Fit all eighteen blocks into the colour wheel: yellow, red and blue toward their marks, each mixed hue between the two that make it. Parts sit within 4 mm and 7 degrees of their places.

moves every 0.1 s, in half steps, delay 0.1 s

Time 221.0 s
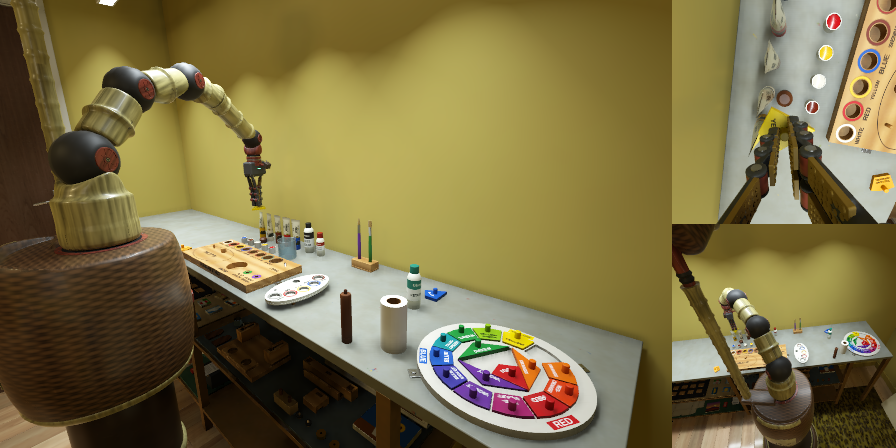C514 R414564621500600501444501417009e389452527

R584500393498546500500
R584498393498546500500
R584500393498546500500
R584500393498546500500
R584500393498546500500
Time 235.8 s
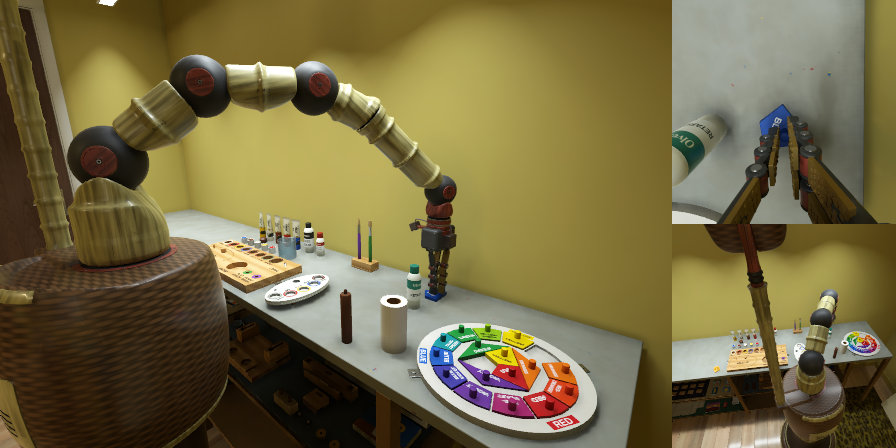C514 R570603471500600500576500565009e491473441

R512438475500476500500
R521426455500458500500
R530440430500436502500
R531468412500418502500
R532494402500406502500
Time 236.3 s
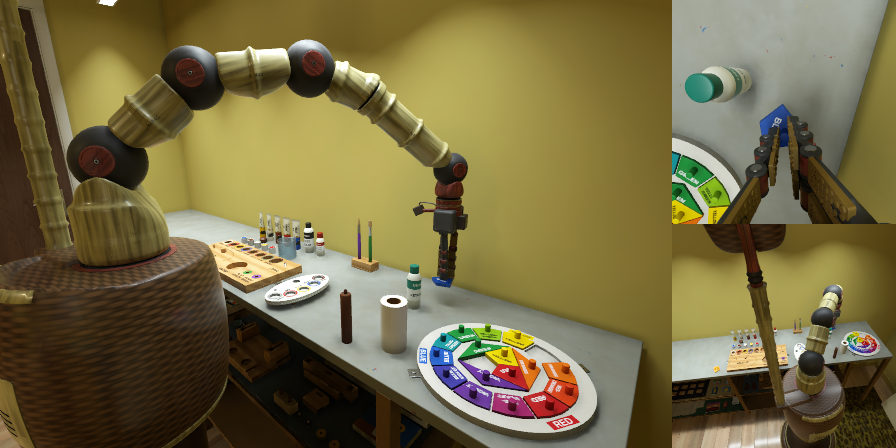C514 R574588461500600500548500588009e489465435

R528502398500402500500
R520504395500400500500
R511502393500400500500
R503500394500400500500
R495502394500400500500
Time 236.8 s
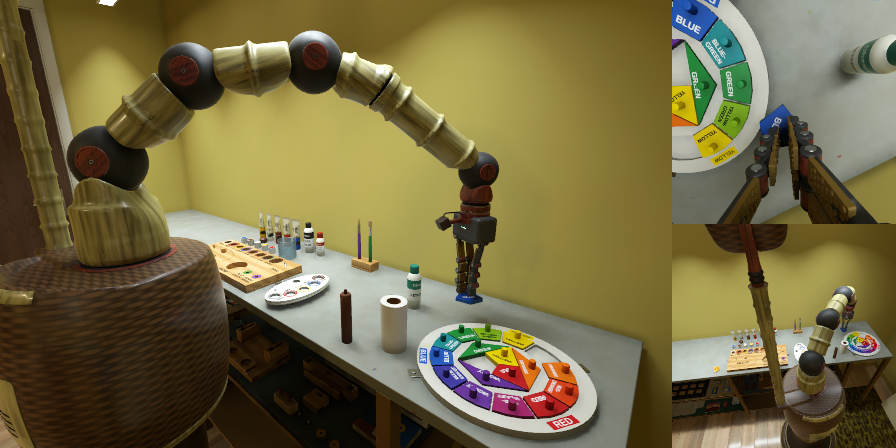C514 R579587435500600500464499593009e492465422

R489504392500402500500
R483502393500402500500
R476502395500400500500
R470506402500402500500
R469518412500412500500
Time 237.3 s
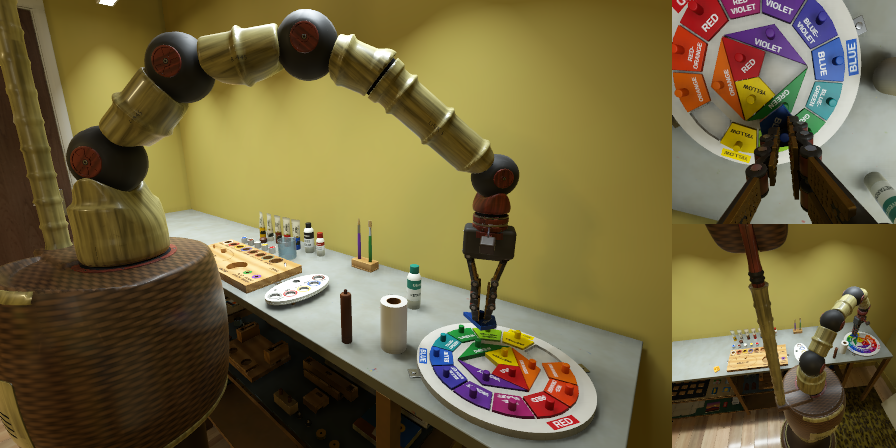C514 R575588408500600500405500532009e491461408

R469532428500426500500
R477544449500448500500
R488544471500468500500
R495530486
R500512494498496500500
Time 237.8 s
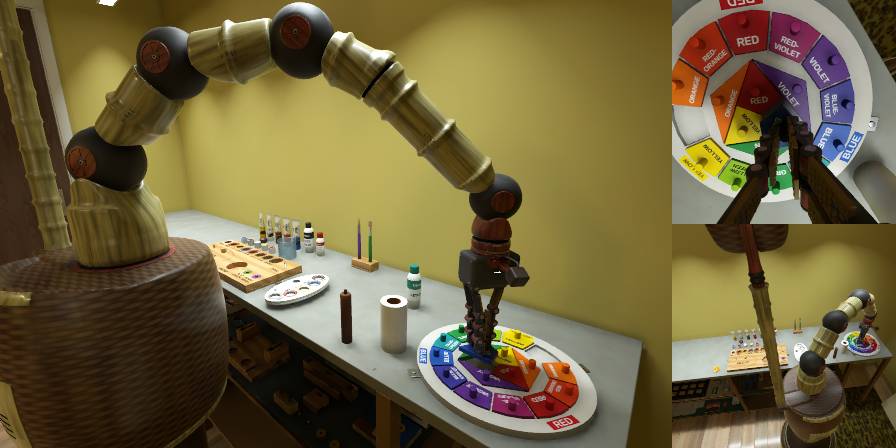C514 R569596394500600501401500483009e490462399

hold
hold
hold
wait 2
R500502496
R500502496
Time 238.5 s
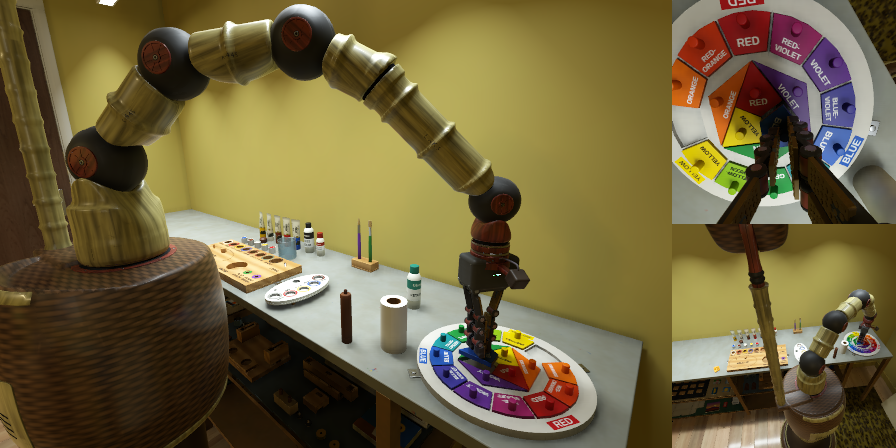C514 R569596394500600500402500483009e490463399

hold
hold
R502512496502500500500
R502520496502502498500
R500526496
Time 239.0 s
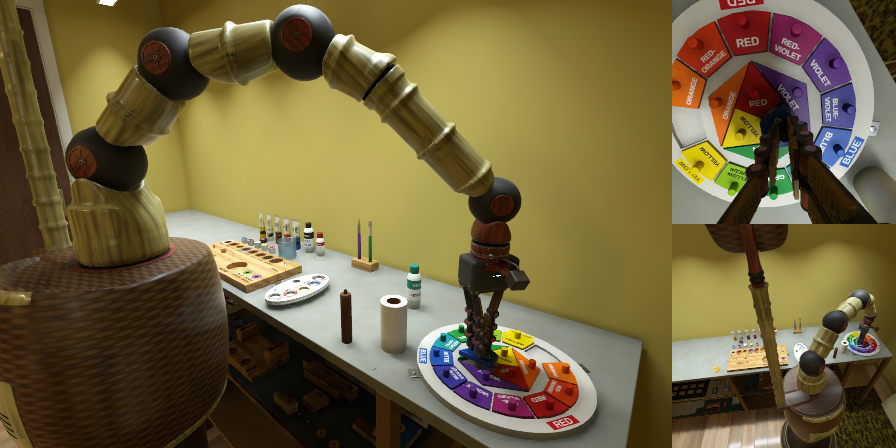C514 R569597394500600500401500483009e490463399

R500522498
R502518498
R502514498
hold
hold
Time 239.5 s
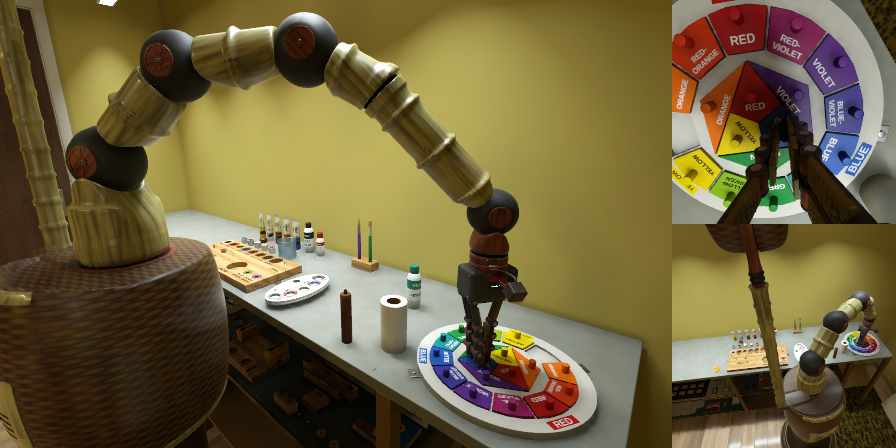C514 R569601394501600500401501484009e491466399

hold
hold
R500504498502500500510
R500504498502500500506
hold
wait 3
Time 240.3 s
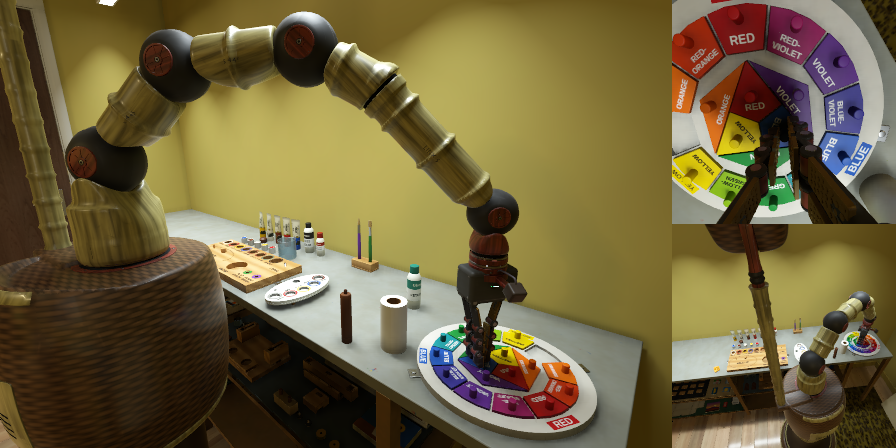C514 R568601394501600501401501484011e491466398

R502492496500500500509
R502476498
R494452506
R479430521500498500500
R460412541500494500500
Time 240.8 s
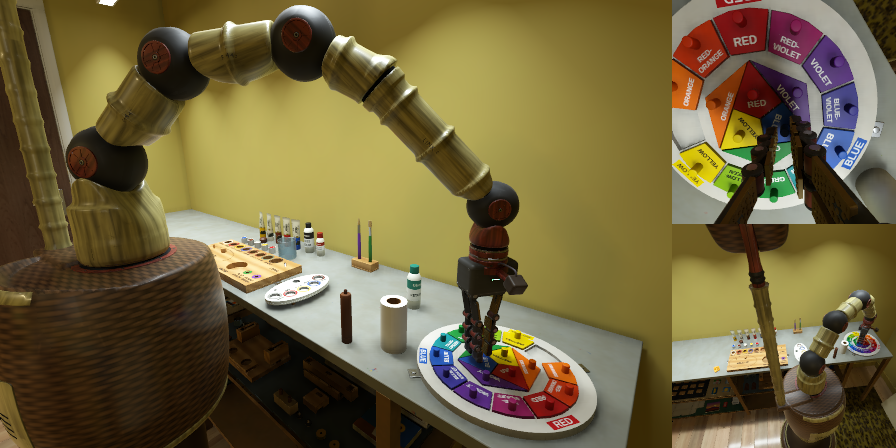C514 R568596394501600501401501484015e489462399

R442406562500492500500
R425418579500490502500
R415434587500488502500
R409458592500488504500
R407484592502488504500
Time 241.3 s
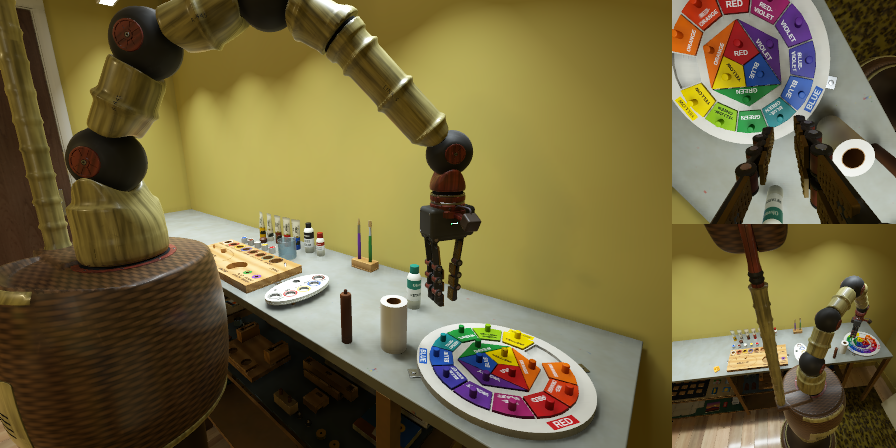C514 R552575411502600500403502477024e474439408

R407500592502486504500
R407504592502486502500
R407502592500488502500
R403502590500488502500
R403502590502486502500
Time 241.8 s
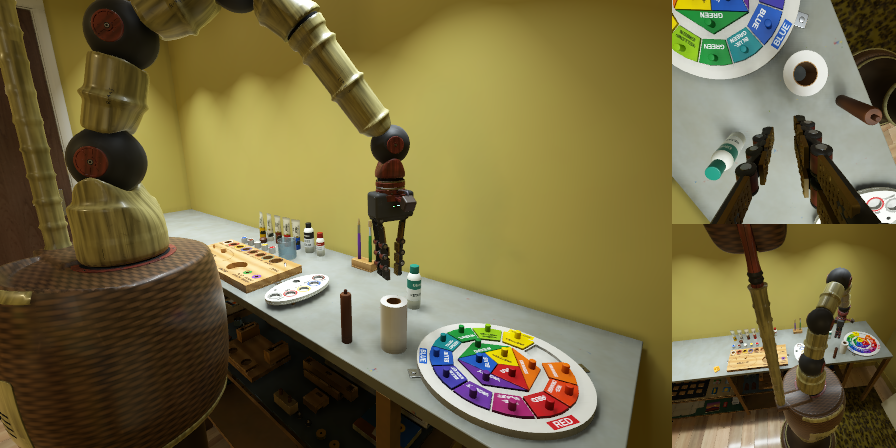C514 R531572433502600500406502467024e459428420

R403504590502486502500
R405504588502488502500
R405504588502488502500
R405502588502488502500
R403502588502486502500
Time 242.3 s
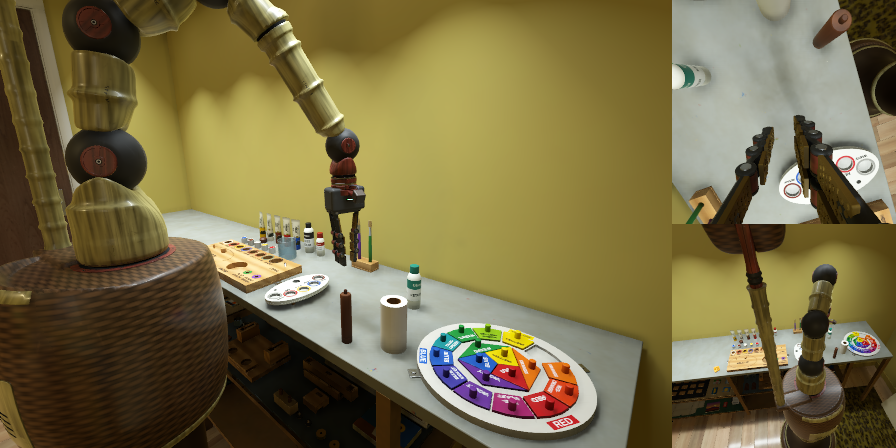C514 R504572460502600500410502456024e445422431

R401502586502486504500
R401502586502488504500
R403502584502488502500
R403502586502488502500
R401502584502486502500
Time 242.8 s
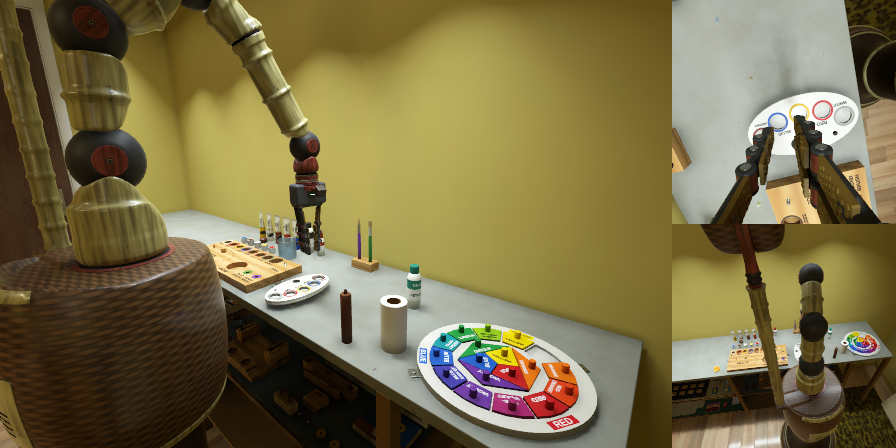C514 R479572483502600500416501446024e433419440

R401502584502486502500
R401502584502488502500
R399502584502488504500
R399500584502488504500
R399500584502488502500
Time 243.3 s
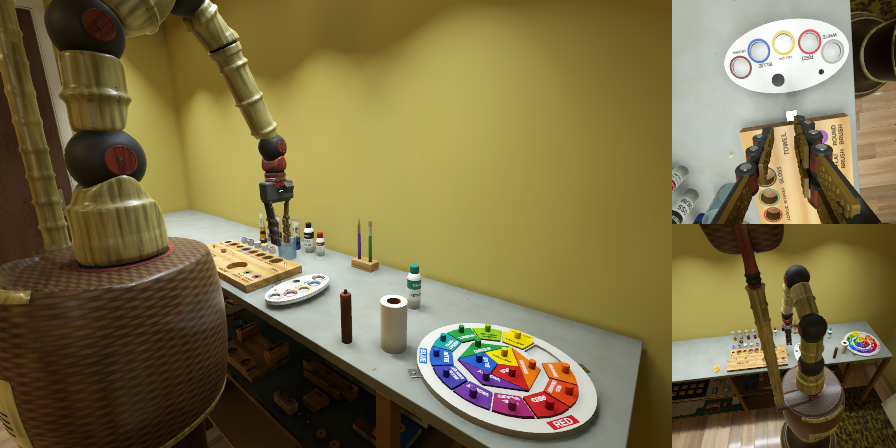C514 R457572503502600500421501438024e421419450

R399502582502486502500
R397502581502486504500
R397502583502488504500
R397502581500488502500
R397502581500488502500
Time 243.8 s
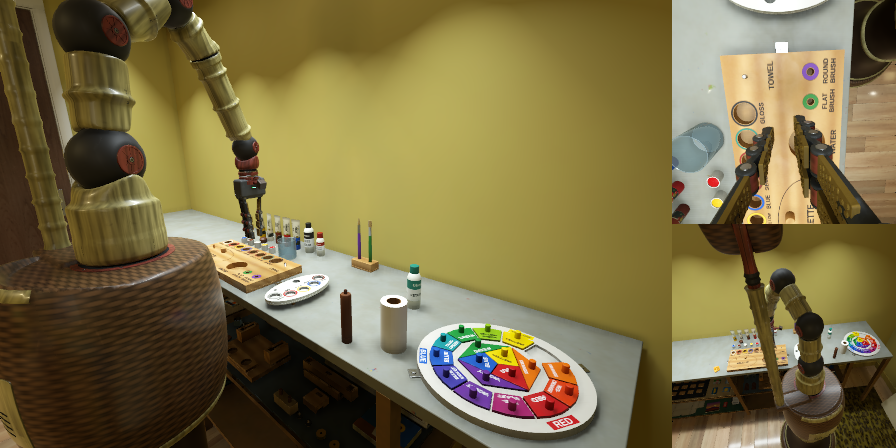C514 R428572528501600500429501429024e410421461

R395500581502486502500
R395502581502486504500
R393500579502488504500
R393502579502488502500
R393502577502488502500
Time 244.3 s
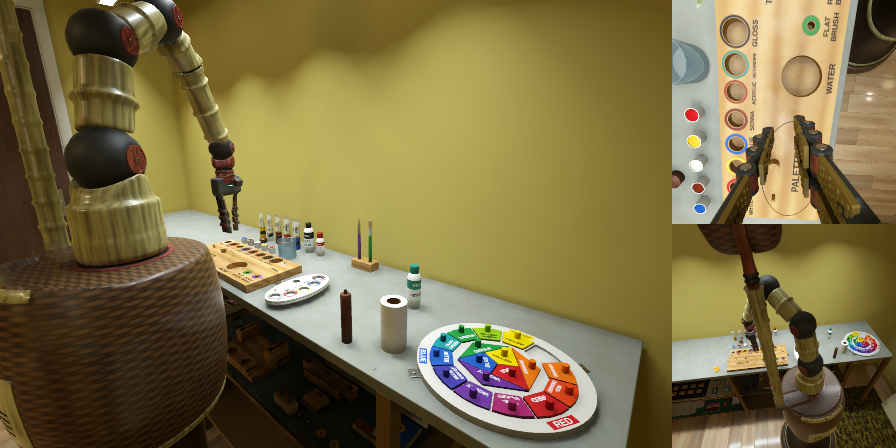C514 R401572549501600500438500422024e398426473

R393502577502488502500
R393500577502488502500
R393500577502486502500
R392502575500486502500
R390502575500488502500
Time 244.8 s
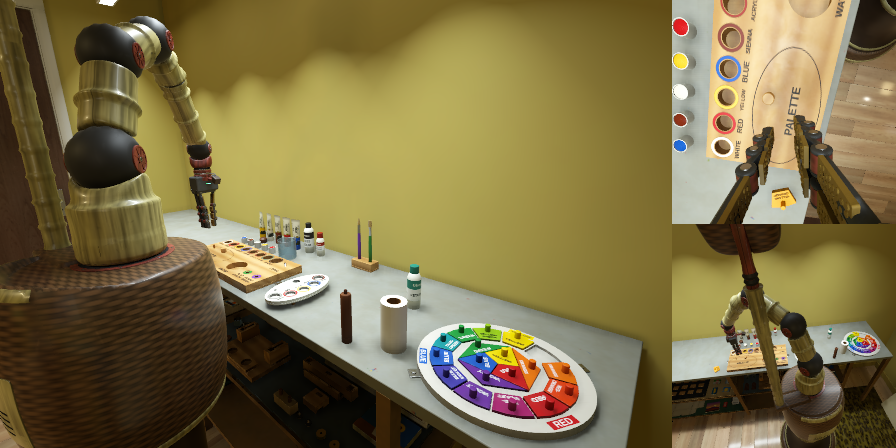C514 R374572569501600500447500415024e385434484

R390504573502488502500
R390516573502488502500
R392540571502488502500
R398568566502488502500
R407588558502488502500
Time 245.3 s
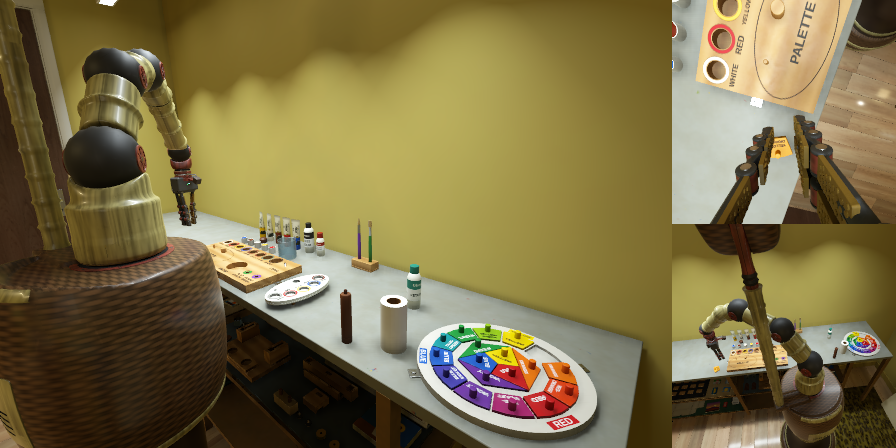C514 R346575589501600499456500410024e371450497

R428584542502492502500
R453564525502494502500
R477536509
R492514500
hold
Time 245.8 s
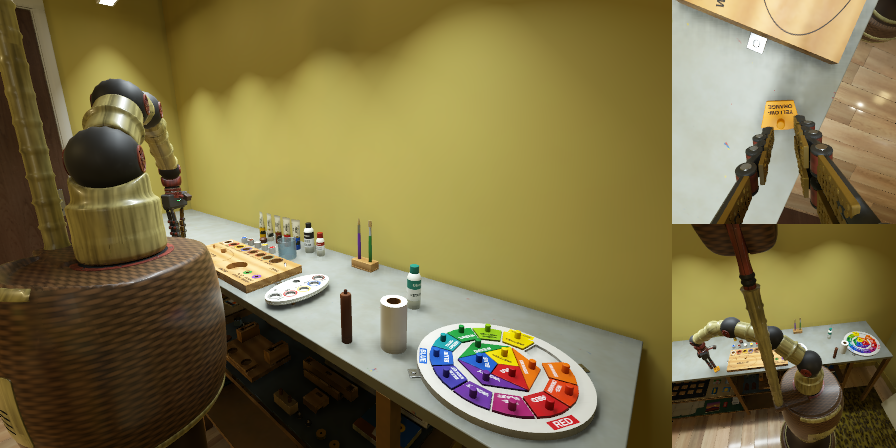C514 R329593600501600499463499407024e361472507

hold
hold
R504516502502500500500
R506528504
R508536502
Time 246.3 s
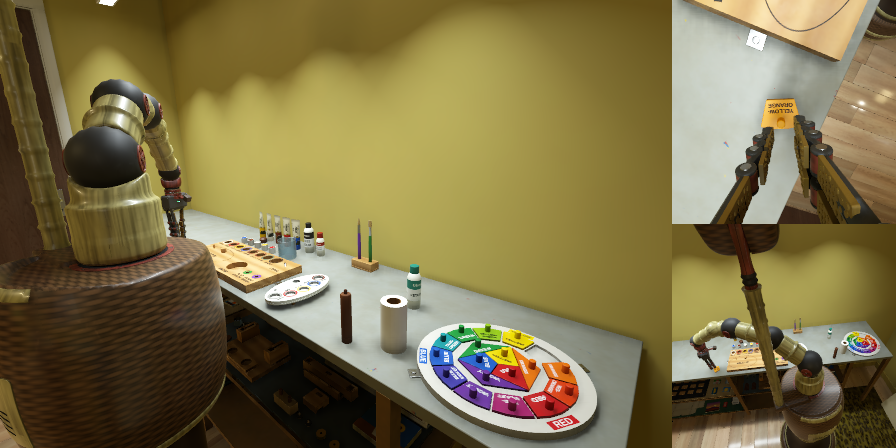C514 R329594601500600500463500407024e361473507

R506534500
R502528498
R502524496502500500476
R500512496
hold
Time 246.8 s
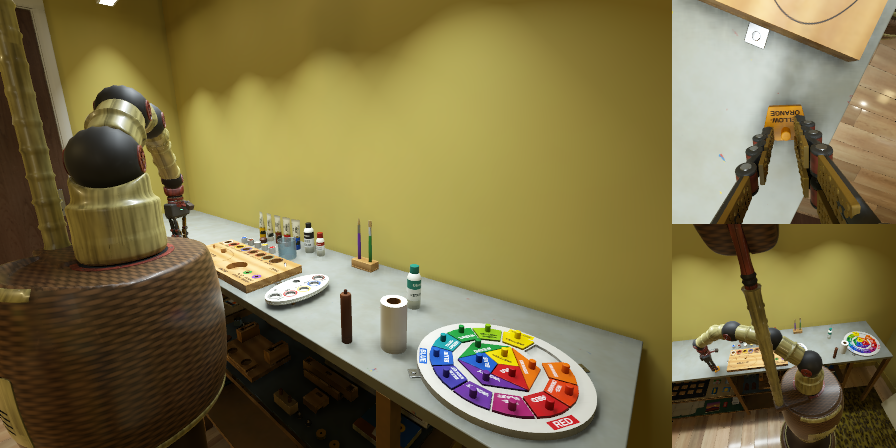C514 R330603602500600500462500407024e361479509

hold
hold
hold
hold
hold
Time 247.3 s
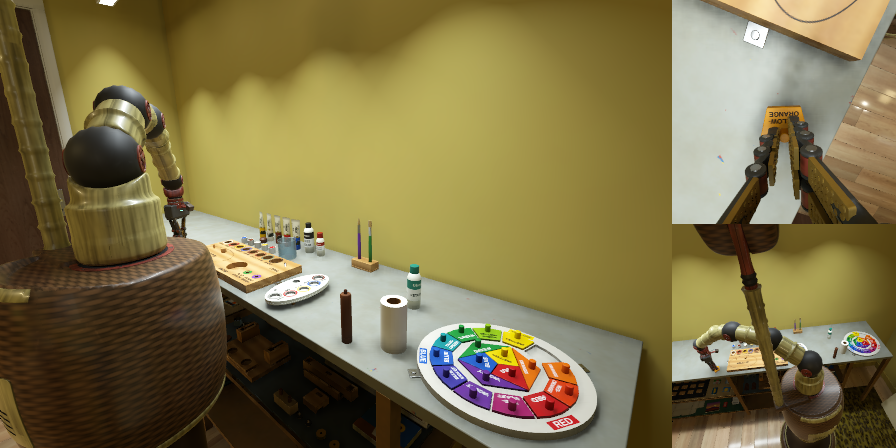C514 R330603602500600501462501407010e361480509

R502496496
R502480496
R506460494
R519430483500506500500
R538412468500510500500
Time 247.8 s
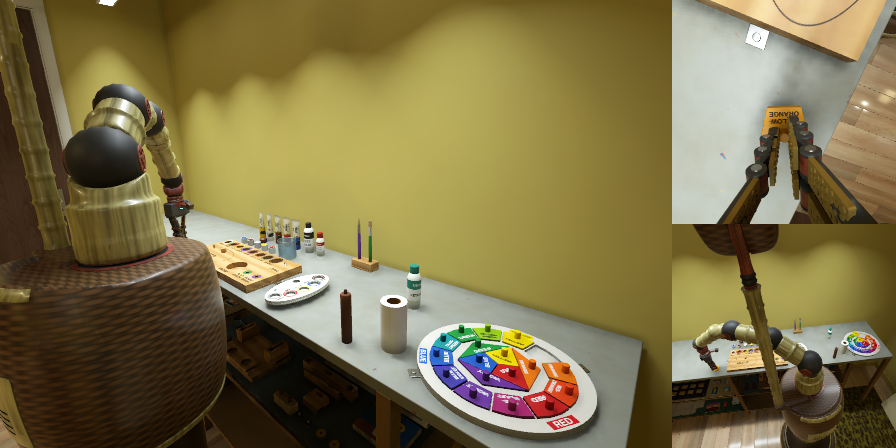C514 R330600602500600501462501407009e361476508

R563402452500516502500
R582408439498520500500
R598426430498526500500
R605448423498528500500
R611474417498528500500
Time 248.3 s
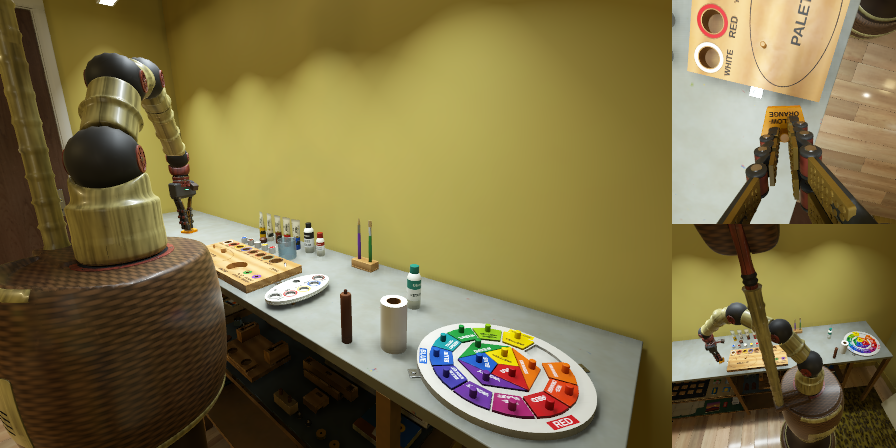C514 R347578589500600502449501414009e371450497

R611490417498528498500
R613500415498530498500
R613502415498530498500
R613500415498530500500
R611500415498528498500
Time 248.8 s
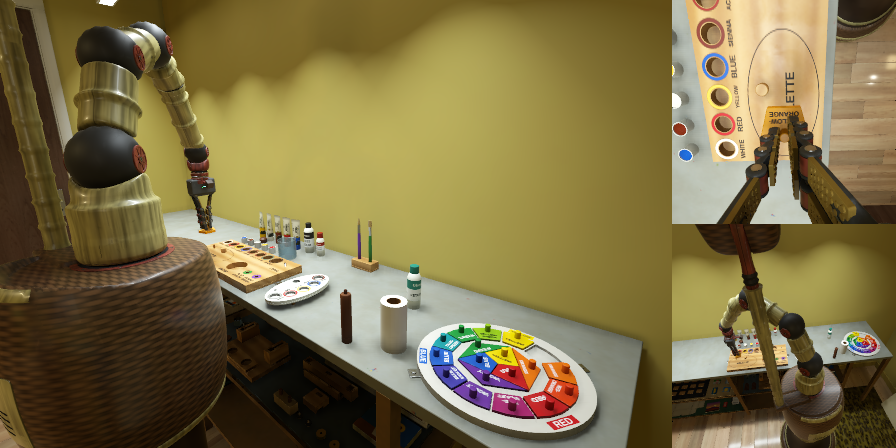C514 R375575568499600502429501430009e386435484

R613500415498528498500
R613502415498528498500
R613500417500530500500
R611502415500530500500
R611500415498530498500
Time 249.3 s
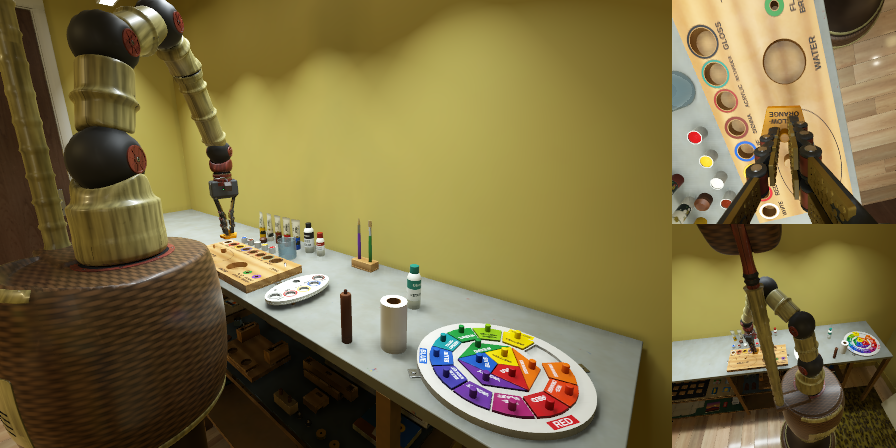C514 R400575549500600501415500448009e400426472

R613502415498528498500
R613502417498528498500
R613502415498528500500
R613502415498530500500
R613502415500530498500
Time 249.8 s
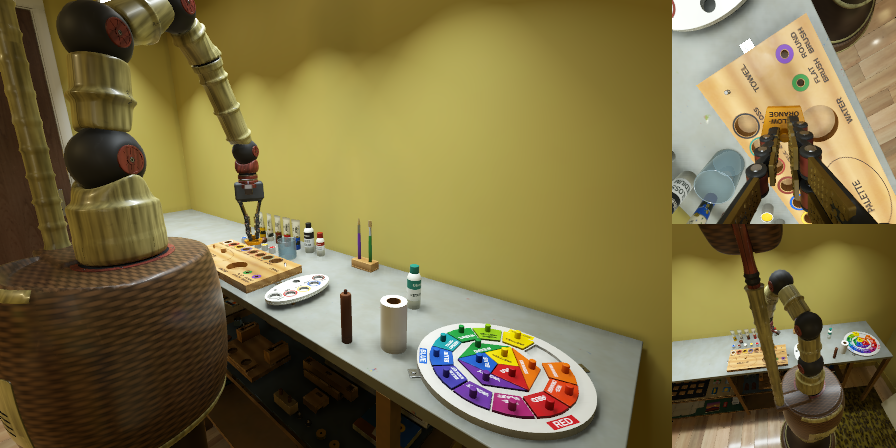C514 R431575526499600501403500474009e413422461

R613502415498530498500
R613502415498528498500
R613502417498528498500
R613504417498530498500
R615504417498530498500
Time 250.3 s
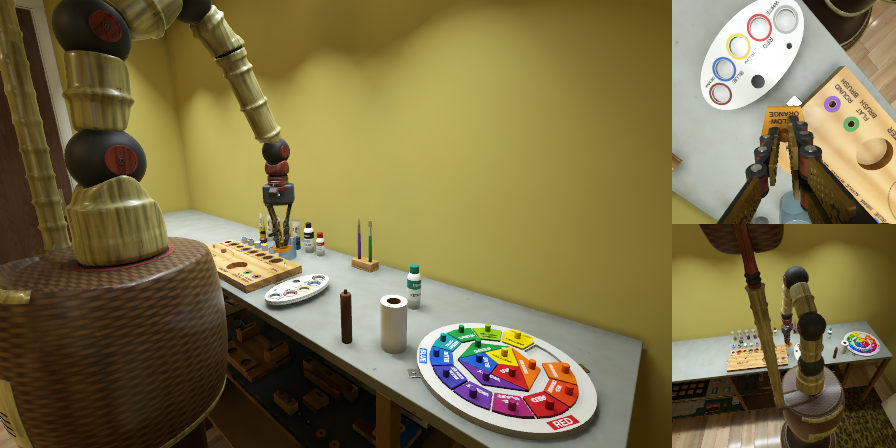C514 R460575505499600502400499499009e426421451

R615504417498528500500
R615502417498528500500
R613502415498530498500
R613504415498530498500
R613504415498528498500
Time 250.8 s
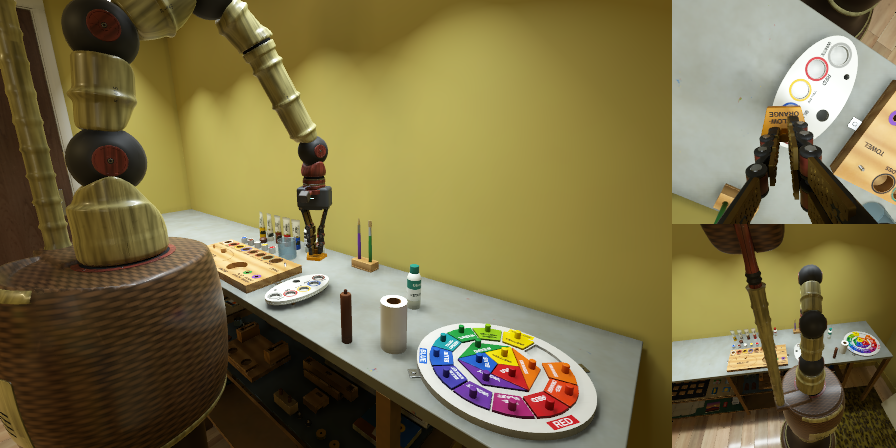C514 R488575484499600501403499525009e440423442

R615504417498528498500
R615502417500530498500
R613504417500530500500
R613504415498528500500
R615504417498528498500
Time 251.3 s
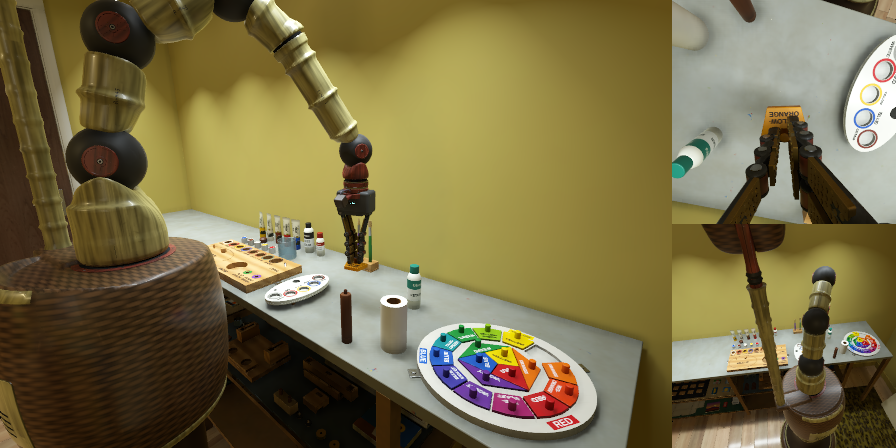C514 R516576463499600502413498549009e455428433

R615504417498530498500
R615504417498530498500
R615504417498528498500
R615504417498528498500
R615506415500530498500
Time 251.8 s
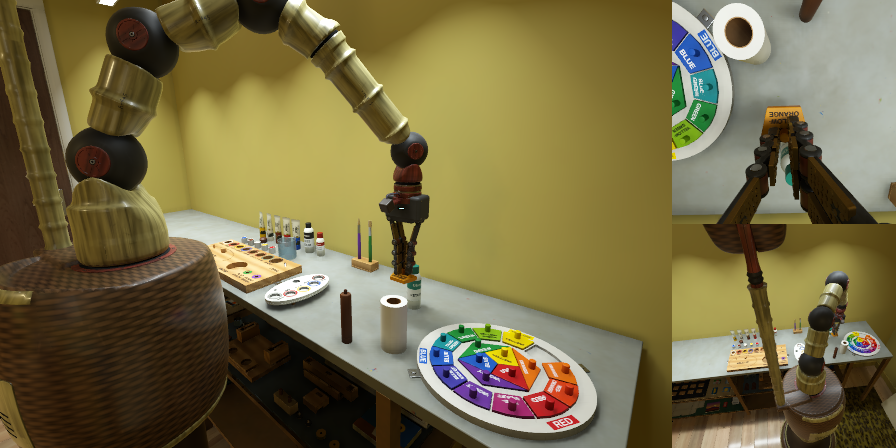C514 R545576442499600501428499570009e471438423

R615506415500530498500
R615504417500528498500
R613504417498528498500
R613508419498530498500
R607526421500528498500
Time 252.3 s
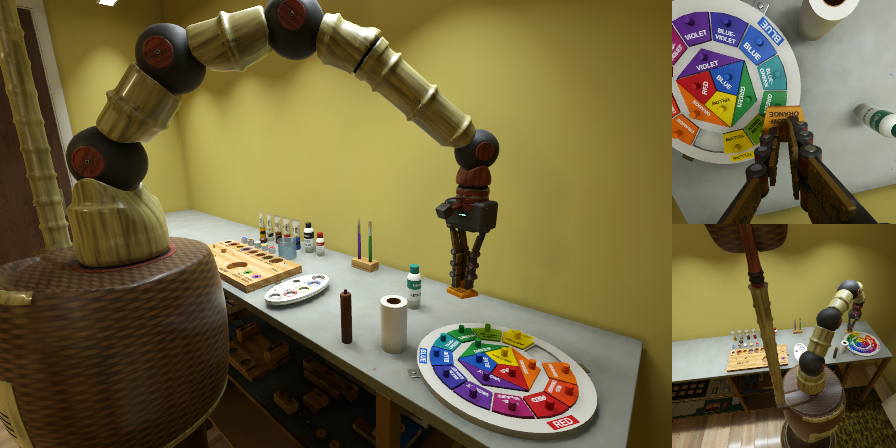C514 R573576420499600501448498586009e487453412

R604546425500526498500
R592568432500524498500
R581580443498520498500
R563586454498516498500
R544572469500510496500
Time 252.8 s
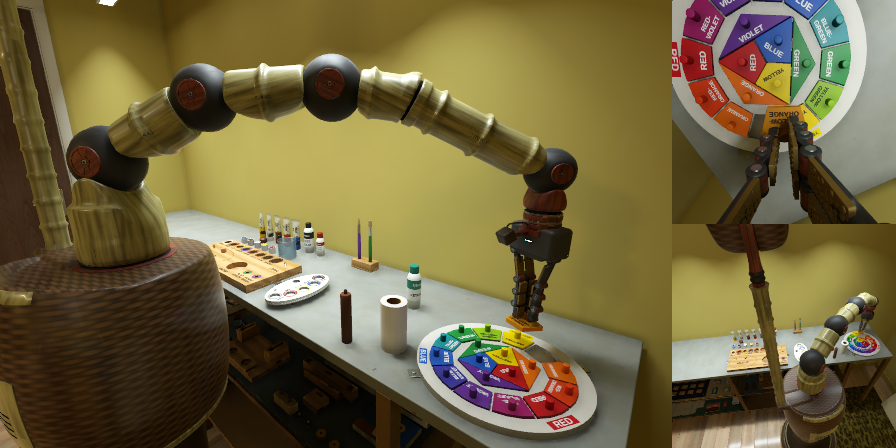C514 R597587402499600501469498595009e502484403

R529552482500506496500
R516526493
hold
R502504498
hold
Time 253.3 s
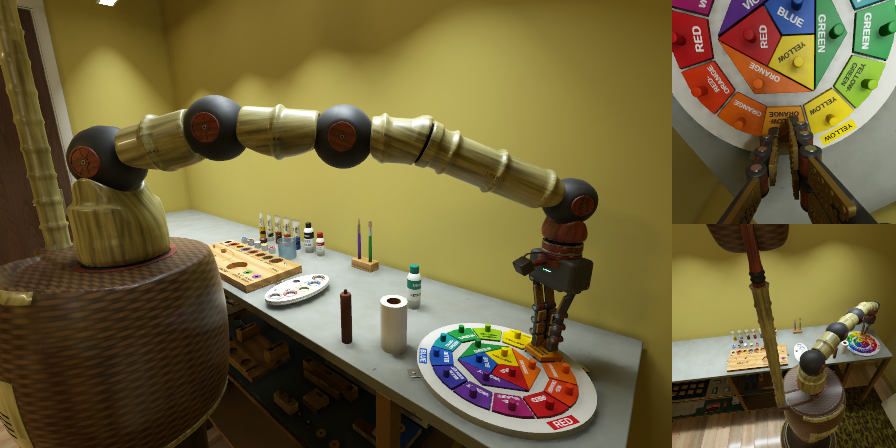C514 R604598398500600501474499597009e505500401

R502504498
R506504500
R506508502498498500500
R506514500
R502518500
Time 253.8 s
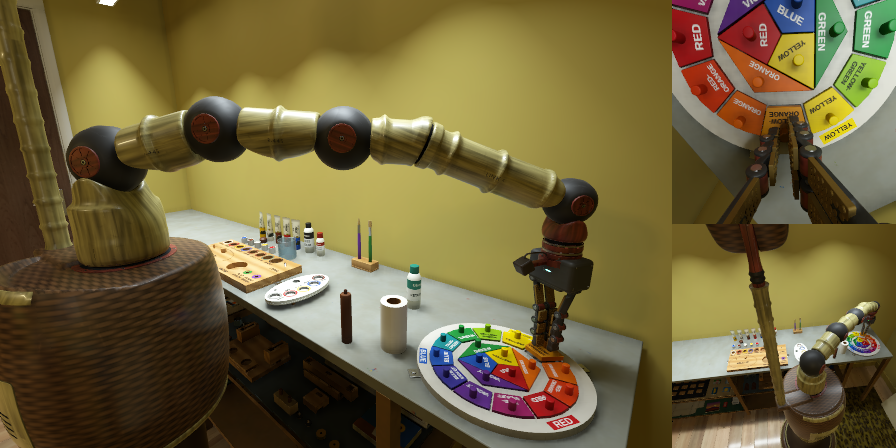C514 R604598398500600500473500596009e505501402

R502518498
R502512498
Re497514514
Re497510514
Re497508514
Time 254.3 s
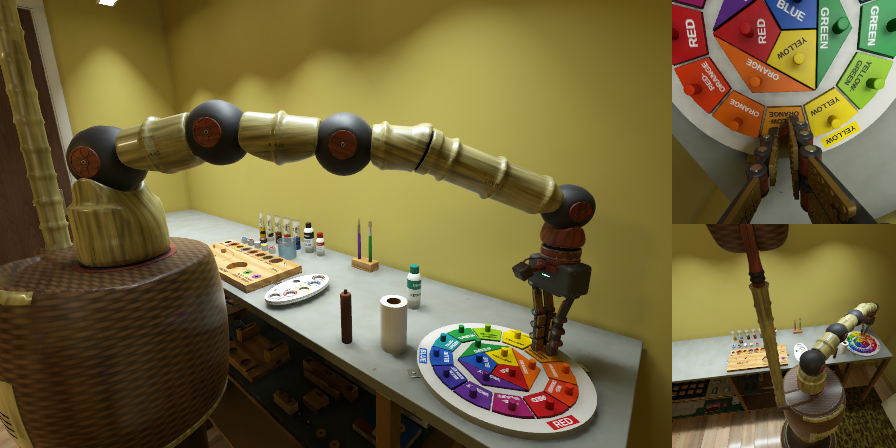C514 R604601399500600500473500596009e505504402

Re497508514
hold
R502506496500500500510
R502506496500500500506e499504514
Re499504514
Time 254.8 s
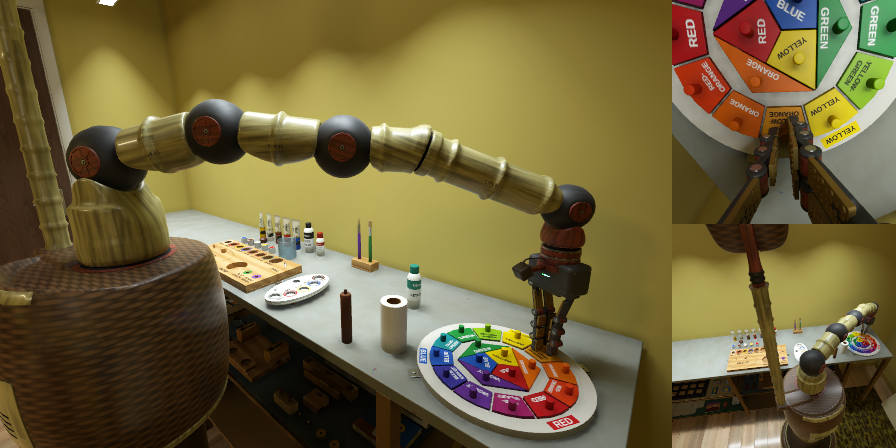C514 R604601399500600500473500596009e505505402

hold
R502502498
hold
R502498498500500500509
R502484498
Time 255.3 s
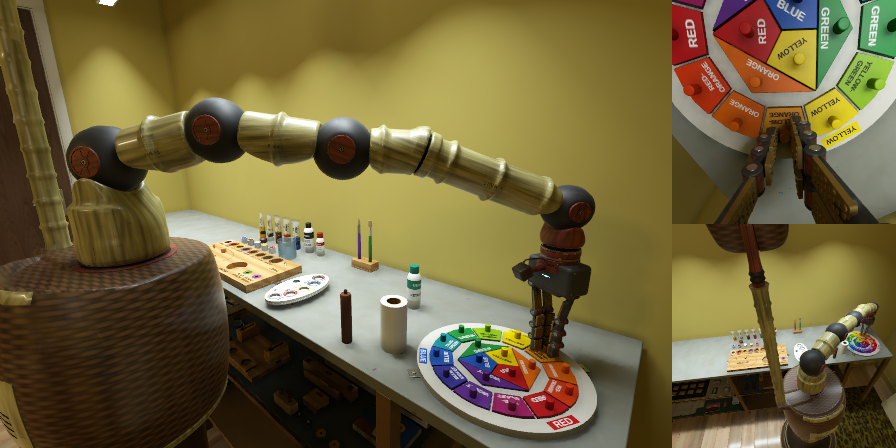C514 R604601399500600500473501596015e505505402

R502464498
R502436498
R498418496500500502530
R486408497
R466414498
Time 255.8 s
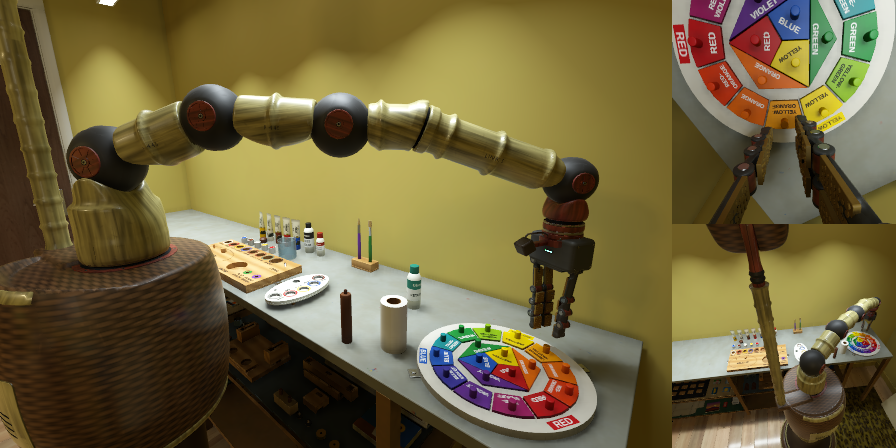C514 R603587399500600499473501596031e504495402

R440424498
R416438497
R394462499
R380484499
R372498498
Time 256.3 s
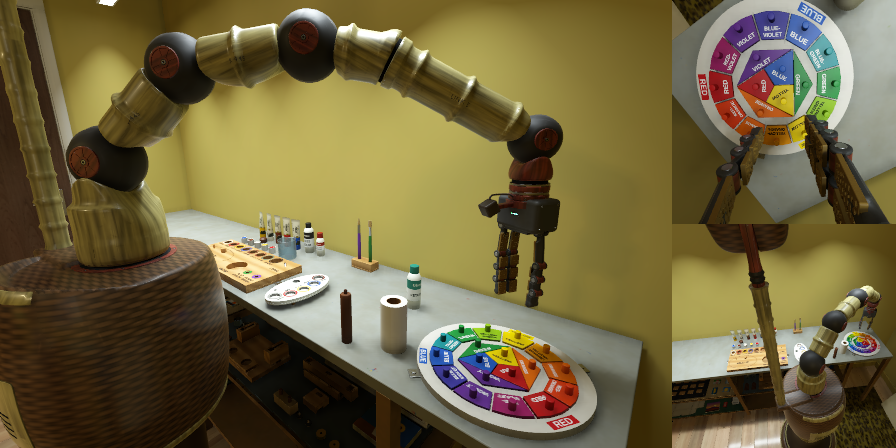C514 R583571399501600499473501596050e491463402

R372500498
R372502498502500504500
R372502500
R372502498
R376502498
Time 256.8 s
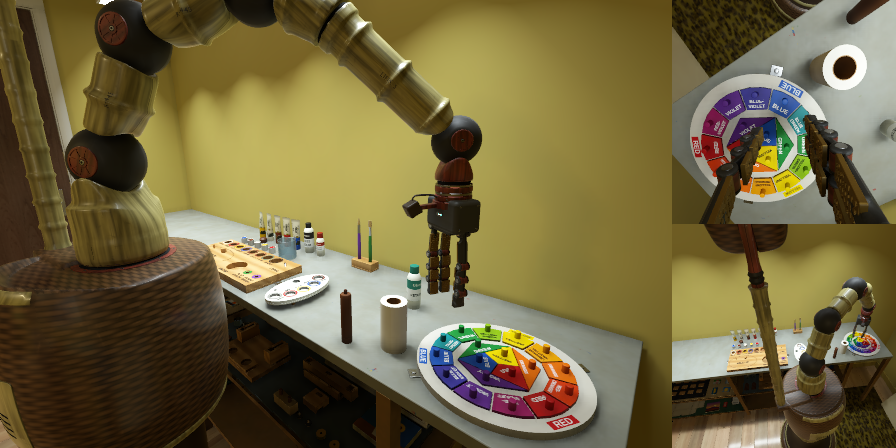C514 R550570400501600500473500596050e472441403

R388502499
R406502500
R434502498
R462504496
R486504497
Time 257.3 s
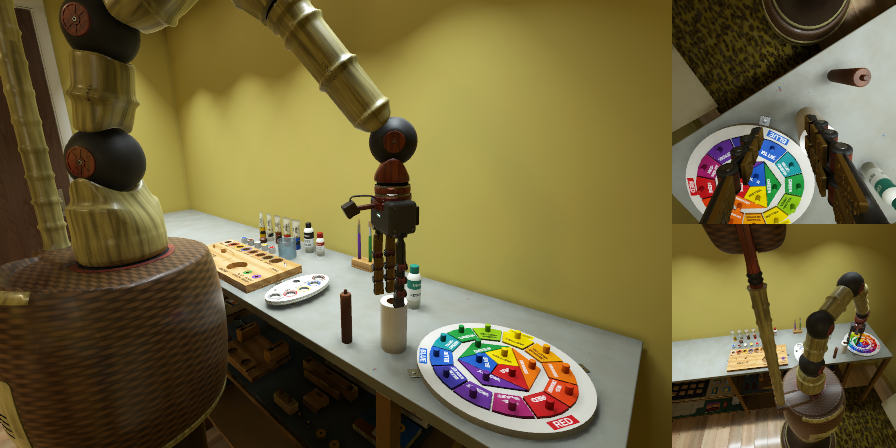C514 R525570400500600500473500596050e455429403

hold
hold
hold
hold
hold
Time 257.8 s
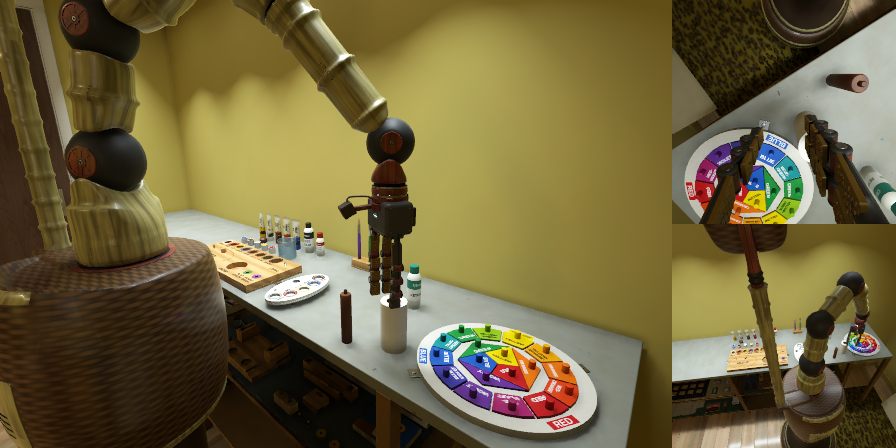C514 R524571400499600500473500596050e454429403

hold
hold
hold
hold
hold
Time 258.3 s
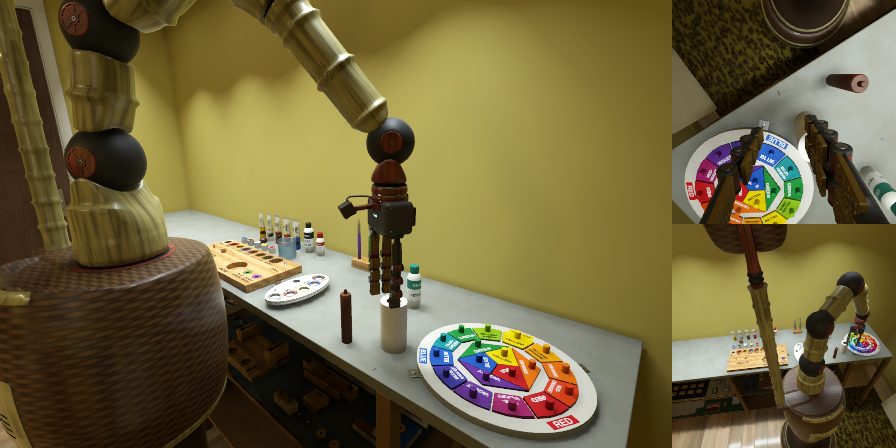C514 R524571400499600500473500596050e455429403

hold
R500502496
done
